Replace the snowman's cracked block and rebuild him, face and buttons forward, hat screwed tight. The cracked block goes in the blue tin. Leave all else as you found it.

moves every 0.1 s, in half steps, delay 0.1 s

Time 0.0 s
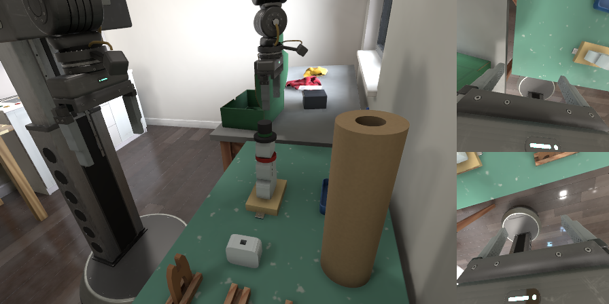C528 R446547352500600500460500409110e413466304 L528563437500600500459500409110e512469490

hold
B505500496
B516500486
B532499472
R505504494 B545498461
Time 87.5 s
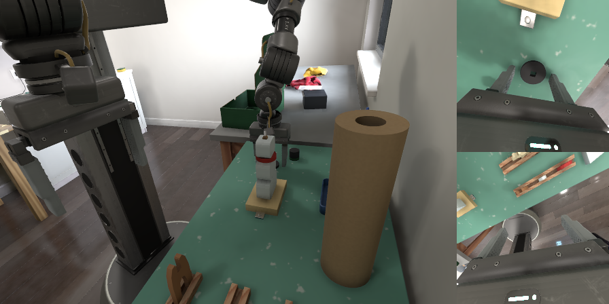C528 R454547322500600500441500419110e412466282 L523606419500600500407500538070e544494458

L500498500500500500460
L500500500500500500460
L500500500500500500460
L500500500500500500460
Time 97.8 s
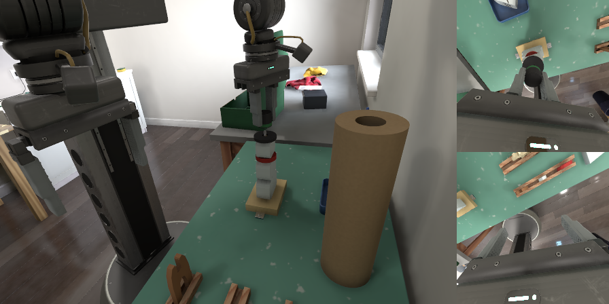C528 R454547322500600500441500419110e412466282 L515555381500600499420500440030e541461429

L500506500502490499500
L503514500503482500500
L500520500501482502500
L500520500500486500500
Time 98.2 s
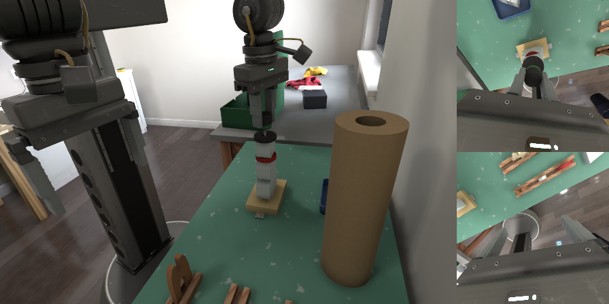C528 R454547322500600500441500419110e412466282 L515556381500600500424500435030e541463429

L500520500
L500518500500504500500
L500510500500546500500
L500506500500590500500e498482494
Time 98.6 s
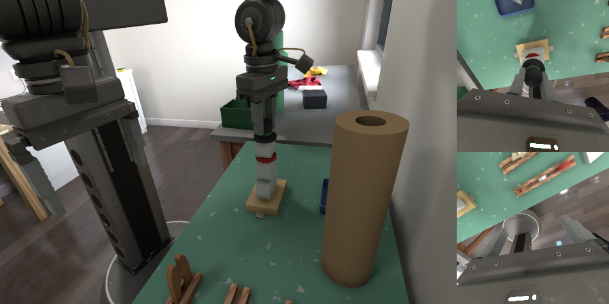C528 R454547322500600500441500419110e412466282 L515560381500600500427500432030e540466429

L500506500500614500500
L500506500500618500500
L500506500500620500500e494474489
L500506500500618500500
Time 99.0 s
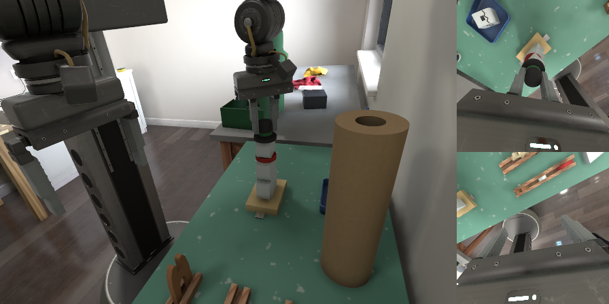C528 R453547322500600500441500419110e412466282 L515560381500600500400500496030e540462427

L500506500501620502500
L500506500501620502500e493474485
L498506501501620502500
L498506501501620502500
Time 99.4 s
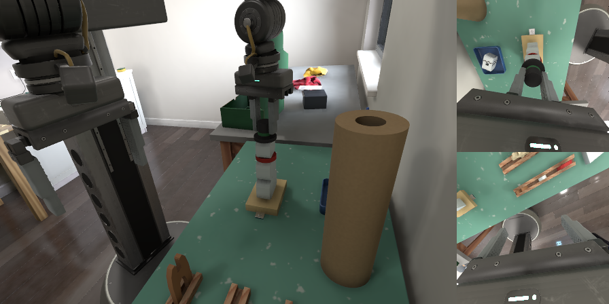C528 R453547322500600500441500419110e412466282 L515560381500600500422500563030e538456425

L498506501503620500500e485476481
L498506501503620500500e489490486
L498506501503620500500
L498506501503620500500e500504497
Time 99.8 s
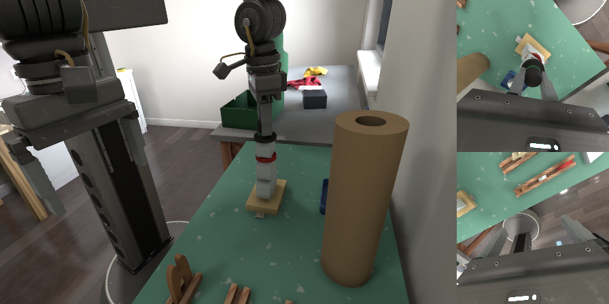C528 R453548322500600500441500419110e412466282 L515560380500600499505501600030e537451423

L498504501502620499500
L498504501502620499500e498506497
L500504503502620499500
L500504503502620499500e499504498
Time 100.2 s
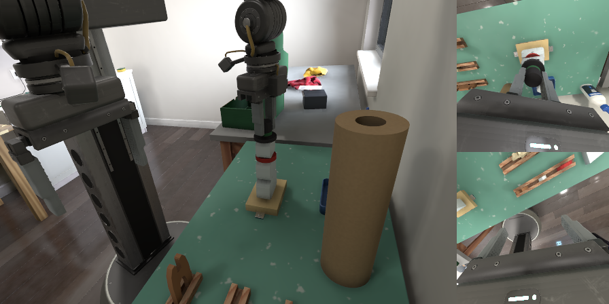C528 R454547322500600500441500419110e412466282 L515560380500600499570501571030e537451422

L500504503502620499500e496506495
L500504503502618499500e498510497
L500504503502620499500
L500504503502620499500e496504495
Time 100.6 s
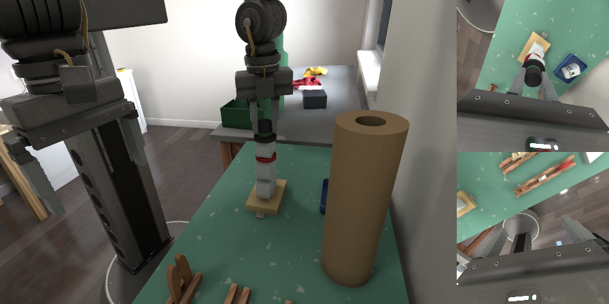C528 R454547322500600500441500419110e412466282 L515560380499600500599501485030e537451423

L500504503500620497500
L501504502500618497500e498508497
L501504502500620497500
L501504502499620498500e499508498
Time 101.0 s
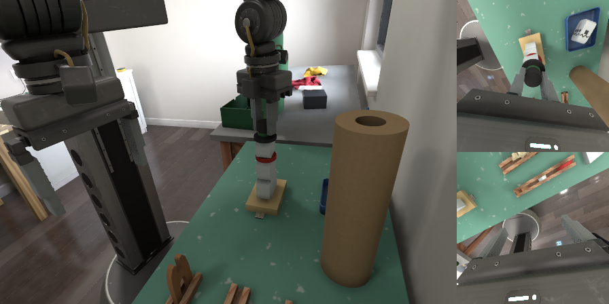C528 R454547322500600500441500419110e412466282 L515560380499600500555501417030e536451422

L501504502500620500500
L501504502500612500500
L501504502500572500500
L501504502500530500500
